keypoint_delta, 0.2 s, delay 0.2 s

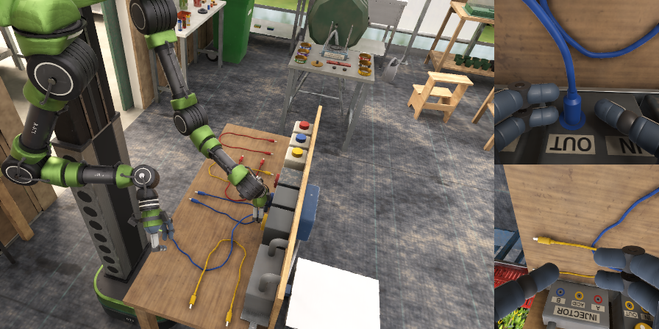R -192 918 605, 32 93 -17, 5 16 99, 30, tips 0 -24 130, 12 23 131, -12 23 131. L 149 1029 833, 23 97 -8, 34 0 94, 30, tips 0 24 129, 12 -23 131, -12 -23 131. Base. Camera 1895, 5 67 74, 100 -8 0

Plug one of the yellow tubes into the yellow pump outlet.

R558520461471510502532489490t500500499i500500500m500500500 L475476511502499500499497492t500500500i500500500m500500500 B500500500
